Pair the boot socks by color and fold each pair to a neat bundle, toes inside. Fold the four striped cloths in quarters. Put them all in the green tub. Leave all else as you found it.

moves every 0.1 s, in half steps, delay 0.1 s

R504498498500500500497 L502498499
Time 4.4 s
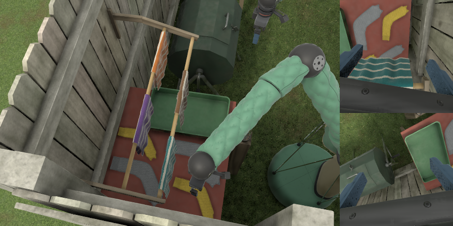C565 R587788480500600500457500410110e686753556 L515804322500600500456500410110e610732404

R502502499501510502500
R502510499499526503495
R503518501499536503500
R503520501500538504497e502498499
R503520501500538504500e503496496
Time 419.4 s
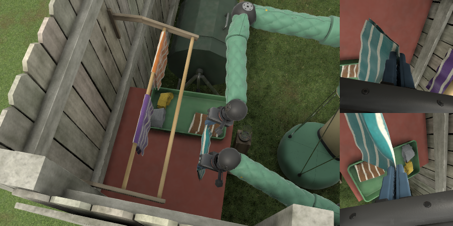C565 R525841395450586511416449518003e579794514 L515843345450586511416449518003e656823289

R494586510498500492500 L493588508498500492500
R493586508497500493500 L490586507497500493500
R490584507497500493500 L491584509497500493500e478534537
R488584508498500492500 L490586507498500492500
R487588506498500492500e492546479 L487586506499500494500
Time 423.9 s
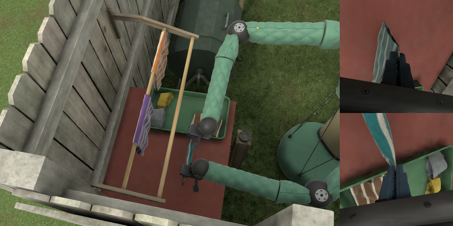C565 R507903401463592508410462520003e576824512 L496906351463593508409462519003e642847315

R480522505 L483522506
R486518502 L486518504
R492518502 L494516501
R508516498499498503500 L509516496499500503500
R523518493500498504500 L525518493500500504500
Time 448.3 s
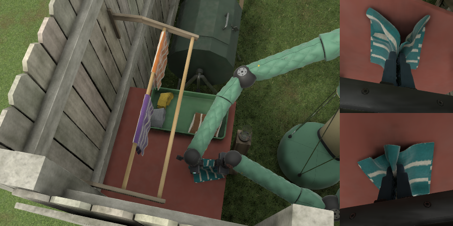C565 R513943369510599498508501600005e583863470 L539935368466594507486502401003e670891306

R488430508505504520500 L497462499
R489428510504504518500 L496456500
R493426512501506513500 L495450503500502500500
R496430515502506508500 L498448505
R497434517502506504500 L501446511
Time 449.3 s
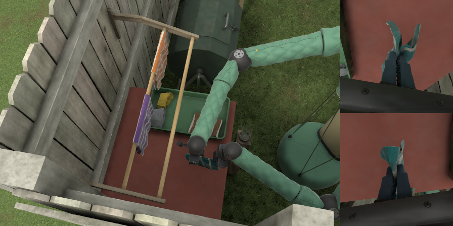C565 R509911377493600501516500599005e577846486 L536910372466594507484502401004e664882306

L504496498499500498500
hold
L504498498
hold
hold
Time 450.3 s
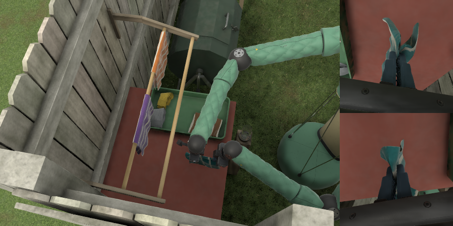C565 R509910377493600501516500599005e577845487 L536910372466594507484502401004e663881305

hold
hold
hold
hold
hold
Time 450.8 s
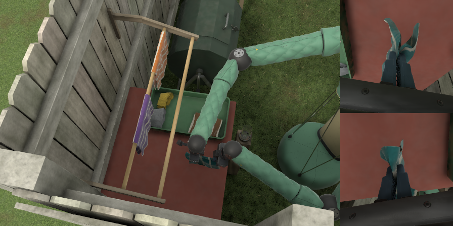C565 R509910377493600501516500599005e577845487 L536910372466594507484502401004e663881305

hold
hold
hold
hold
hold
hold
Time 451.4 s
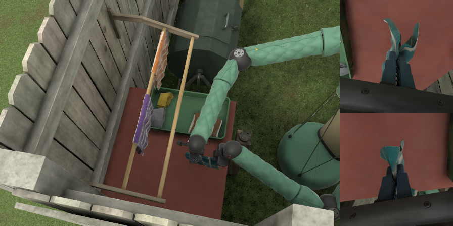C565 R509910377493600501516500599005e577845486 L536910372466594507484502401004e663881305

hold
R511490543500502500500 L512492541
R520486585 L521486583500502500500
R523484615498504501500 L528482611497504499500
R525484610 L526484607
R524488608500504500500 L524488603499502498500
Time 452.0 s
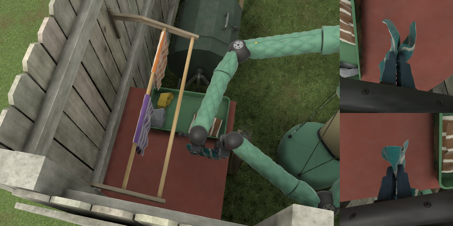C565 R512909390493600501517500599005e577845502 L539908385466594507483501402004e659882311

R526490603 L524490597499502498500
R524492599502504499500 L526490594499504498500e468498559
R524492597 L527490595e468496559
R526492598499502498500 L525492596500502500500
R526494603499502498500 L526494598499502498500
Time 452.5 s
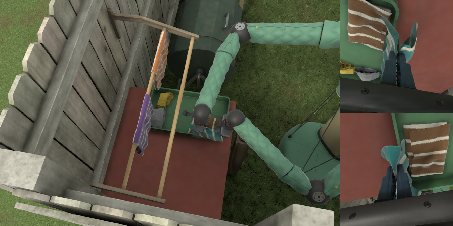C565 R517907417492600501520500598005e582844528 L544906411468594507480500402004e652882324

R525494601500502500500e531494576 L526496598
R527496600e531490571 L526496598
R527498600 L528498597
R527500595 L527498591
R526500594 L526498592
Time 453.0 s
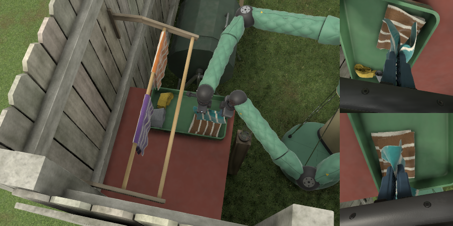C565 R522906444493600501521501598005e591841552 L549905438468595507480500402004e646884340

R525498595 L526498594499500498500
R525498595 L526500592
R526500592 L524500588e484492574
R524502588 L525500586
R523502586 L524502584
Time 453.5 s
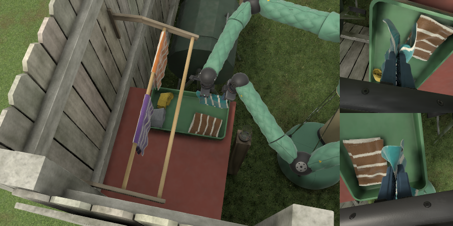C565 R528907468493600501521501598005e604838571 L554906462469595506480500402004e642884358

R525510590 L526510589501502497500
R525520595 L526518592
R521530583 L522530580499500498500
R517540560502500499500 L518542558499500498500
R509550524506500499500e495510494 L508550523505500497500
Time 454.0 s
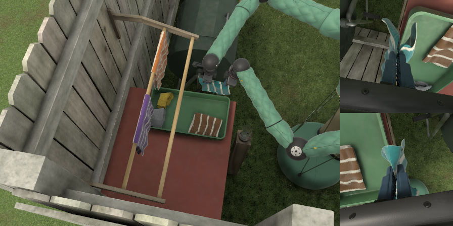C565 R532911489493600501521501598005e617834586 L559909484470595506479500402004e641885376

R501554493512500497500 L500556491512502497500e516528497
R494536463516500497500 L493542461515502495500
R491520453518502496500 L491522449515502495500
R491506447516502497500 L491508444515502495500
R490504445516500497500 L491504444516502497500
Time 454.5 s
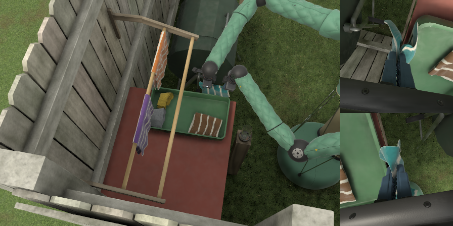C565 R532923489496599511521490597005e611838580 L559922484474595515478509403004e645892373

R490504445516500497500 L491506443516502497500
R491508447516500497500 L491510443516502497500
R490512451516500497500 L491514444515504495500
R492514455516500497500 L491514449515502495500
R495506471511500499500 L494508469
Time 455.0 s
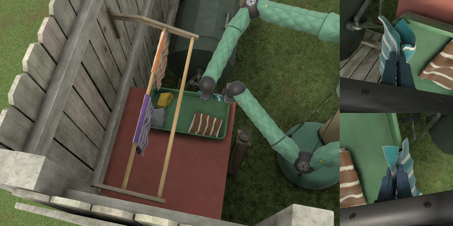C565 R529926476499597525521476595005e600843564 L556925469477593529476523406004e651899360

R499500489 L502502490504500498500
hold
L505496502
hold
hold
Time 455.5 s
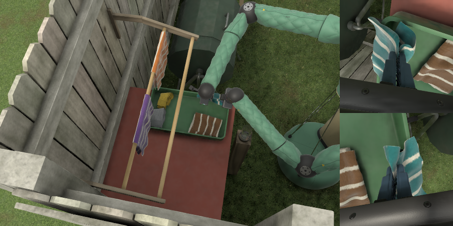C565 R529927473499596530521471593005e597845559 L555926466478592533476528407004e653900357

hold
hold
hold
hold
R499506485506500499500 L499508485506502499500
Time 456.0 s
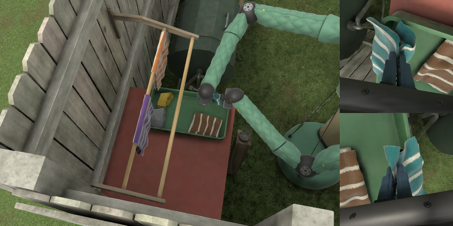C565 R528928472499595530521471593005e597845559 L555926465478592533476528407004e653900357

R495518471514500496500 L494518469512502497500e510510484
R492526464518500496500 L491528458517502494500
R490526469516502497500 L491526462517502494500
R490526474514502498500 L492528468514502496500
R490526478513500499500 L491526476510502498500
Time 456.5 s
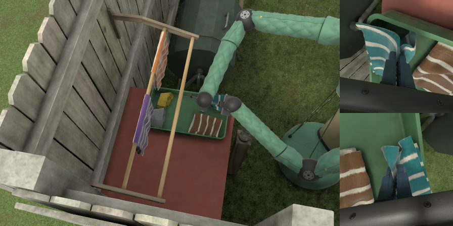C565 R527932467502592538521462590005e591848548 L553931460481589541476536410004e657904352

R490526483510500498500 L491526480508502498500
R490526483508500498500 L490526483508502498500
R488522484506500499500e482514447 L490524483508502498500
R490518483506500499500 L490522483
R490514487504500500500 L491518485504500498500
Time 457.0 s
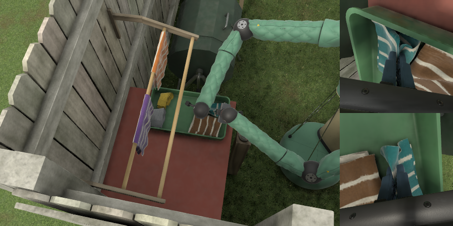C565 R523941461504588547520453586005e587852537 L550939454484585550475545415004e660907351

R493512490504498500500 L493514490504500498500
R496504495 L497508495
R501498497 L501502497502500499500
hold
hold
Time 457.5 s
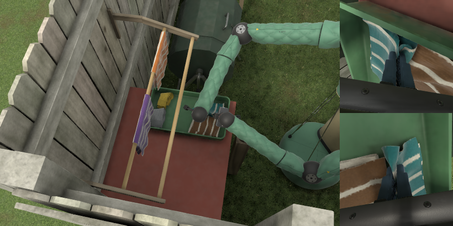C565 R521944459504587550520450585005e586853532 L547943451485584552475548416004e661908351

hold
R503472505493500503500 L504470505493500503500
R503448512486500504500 L506444513485498505500
R505434520480500505500 L508428523480496505500
R508436523480500505500 L510434526482496504500
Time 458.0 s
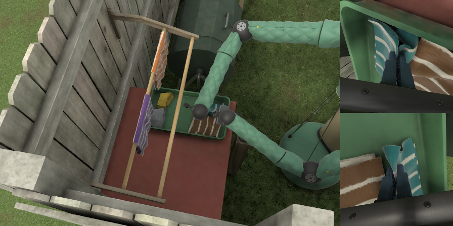C565 R521939460503589546520455587005e587851537 L547938452483586548475543414004e659906351

R509432529480500505500 L509430529482498504500
R510426531482500504500 L511428532482498504500e457450527
R510422535482500504500 L513424536482498504500
R512426539482498504500 L515428542482498504500
R514440544480498505500 L515444546482498504500
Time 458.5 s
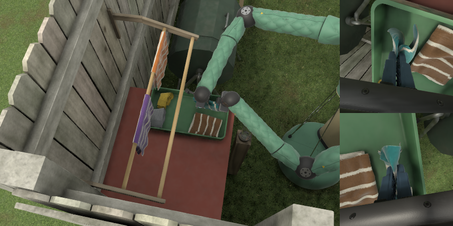C565 R523922468500595530522471593005e593844554 L549921461478592533476528407004e650895355

R514458549480500505500 L515458550483498506500
R514476553482500504500 L516478552483496506500
R516490557485500505500 L518490558484496503500
R517496560485500505500 L519498560484498503500
R519498564484500503500 L519498564486498504500
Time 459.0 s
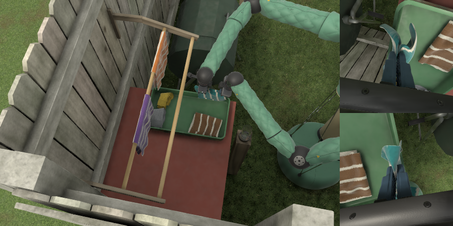C565 R526913481495599514522487597005e605838573 L552912475474595518478512403004e642887367

R520498570484500503500 L522496571486498504500
R519496568486500504500 L521498568486498504500
R514496544 L514498544490498502500e489474556
R505496515496498502500 L507498514
hold
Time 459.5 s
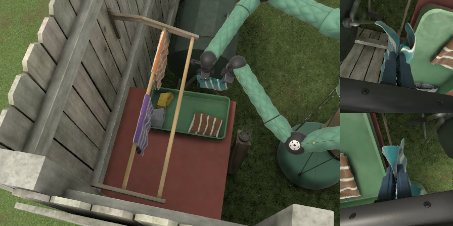C565 R529914497493600502522500598005e618835587 L556913491471596506479500402003e639882382

R502498495500500500500
R504496498 L503496496
hold
hold
hold
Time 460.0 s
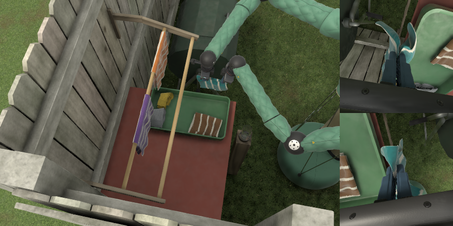C565 R529914497493600501521500598005e618835588 L556913491471596506479500402003e639882382

hold
hold
hold
hold
hold
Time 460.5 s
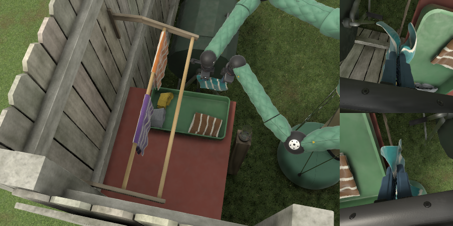C565 R529914497493600501521500598005e618835588 L556913491471596506479500402003e639882382

hold
hold
hold
hold
hold
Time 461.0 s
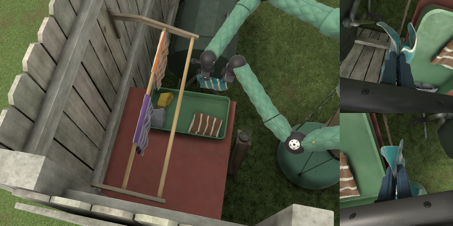C565 R529914497493600501521500598005e618835588 L556913491471596506479500402003e639882382

hold
R503526505504500500500 L505528506502500499500
R506556513508500498500e483516482 L506556513505502497500
R506566513510500498500 L508566512508502498500
R501552506510502498500 L504552505510502498500
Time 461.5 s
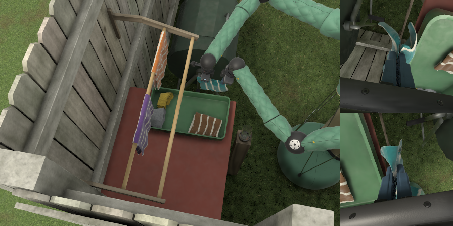C565 R530922499494600505521497598005e617836587 L556921493472596509478503402003e640885383

R502542495516502497500 L504544494516502497500
R501532484521500497500 L500532482520502495500
R498522472524500495500 L498526472523502493500
R495514465524500495500 L495518465523504493500
R493510461524500495500 L496512462522504494500
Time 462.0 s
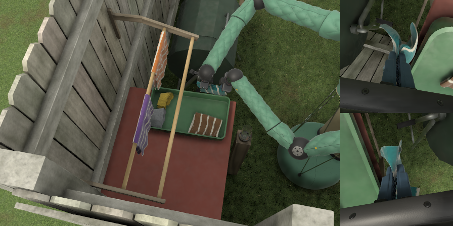C565 R529932496497598521521480596005e610841579 L555931490476594524477519405003e646894378

R493504461522502494500 L495506461520504495500
R492500460522502494500 L495504461522504494500
R492498460520500495500 L493504457522502494500e513516472
R493502457519500498500 L493506457517502494500
R492508460516500497500 L493510457514502496500
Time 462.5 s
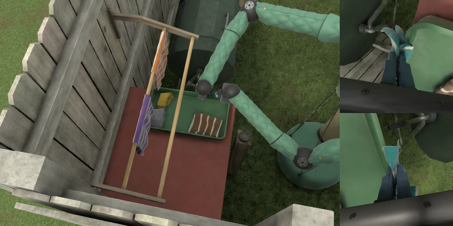C565 R527934485502592539521462590005e599846563 L553933479481589542476537410003e652902367

R493516461516500497500 L494518459514502496500
R494518463514500498500 L494520459514502496500
R496522462510500498500 L494522459510502498500
R494524463506500499500 L493526457505502497500
R494526463504500500500 L494524459505502497500
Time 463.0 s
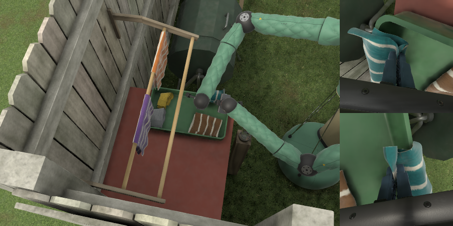C565 R525939476504587549520451585005e592850548 L551938469484585551475547415003e657906360

R494522463504500500500 L495522461
R495516465 L495518461502500499500
R495510467 L496512464
R494506469 L495508467
R495504471 L496508469
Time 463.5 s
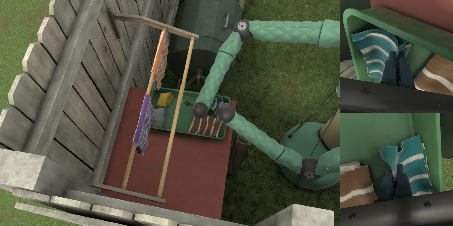C565 R523945467505586552520449583005e588855538 L549944459486583554475549417003e660908355

R496502473 L497504470
R497502475 L499502474
R498498486 L499498485
hold
hold
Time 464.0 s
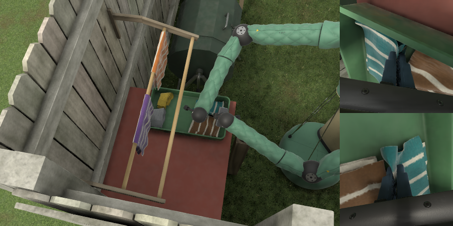C565 R521946461505586551520449583005e587856532 L548946453486583554475549417003e661909352

hold
hold
R502494495 L502496495
R500492491500500500507e490498474 L502494490501500502510
R500492491e490498474 L503492492501500502508
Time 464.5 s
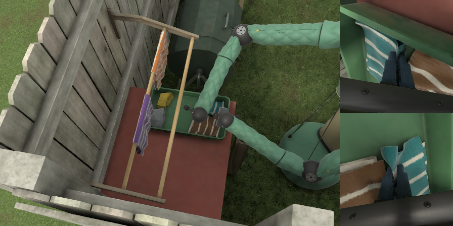C565 R521946461505586551520449584005e587856532 L548946453486583553475549417003e661908352

R501492497500500500519e496506482 L503492496502500499520
R504492500e498510486 L502492499
R504492500 L502492499500500500511
R501490493 L502490495
R499486487 L500486487
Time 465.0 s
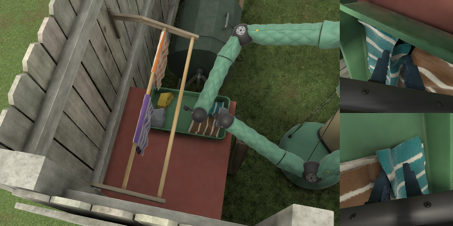C565 R521945460505586551520449584024e586855531 L547945452485583554475550417024e661908351

R499478478 L499478478
R497470475498500501504 L496470473498500501503
R496448469486500504500 L496448469486498504500
R496428469477500507508 L496426469477496507504e462448480
R498422477473500508500 L500422480473496508500
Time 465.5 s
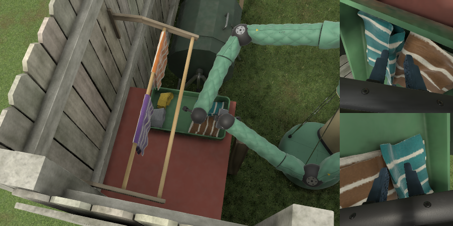C565 R520937454504589546521454587032e585853530 L546937445484586549475544414031e660906347

R500430482472498506504 L503428488475496507504
R500438487474498506500 L506438493475496507500
R500442487474500506504 L506440493475496507504
R501450488475500507500 L507450492477496507500
R500458491477500507500 L507456492478496506500
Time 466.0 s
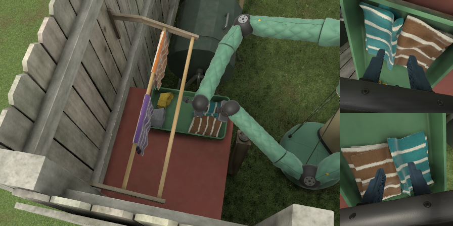C565 R519922450499597526521475594040e588847541 L546922443477593529476524406039e652894343

R501474493486498502500 L507472497486498502500
hold
R503496496498500501500
R504498498
hold
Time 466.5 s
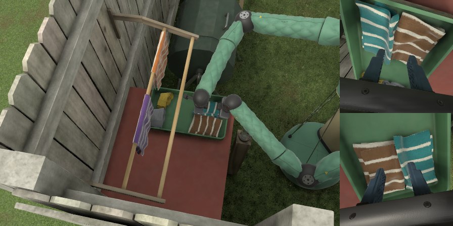C565 R519917448496599515521487597040e590846546 L547917442475595519477513403039e648889343

hold
hold
hold
L504496500
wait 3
R508518523508500498490 L504520522506500499490
R511540543516500497479 L502542547514502498479
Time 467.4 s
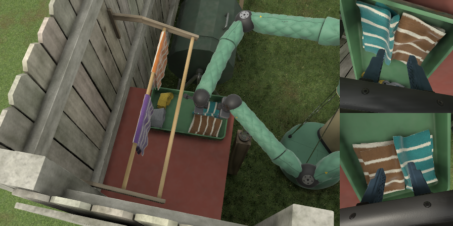C565 R519917449496599515521487597040e590846546 L547916442475595519477513403039e648889343

R511552552520502495500 L503556554518504496500
R510552544520502495473 L500554547518504496482e509528542
R508550532518500496500 L500552533518502496500e511526532
R505550520518500496500 L499550522518502496500
R502552510518500496500 L500554509518502496500
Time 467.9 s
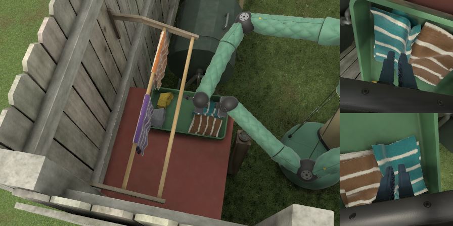C565 R521930460500595530521471593009e591850546 L547930454478592533476528407008e651897351

R500556504516500497500 L499556503516502497500
R500552500514500498500e483526444 L499554498514502496500
R498540496513500499503 L498542496512502497503
R499524489508500498503 L500524491508502498503
R499512485505500497503 L499510483504500500503
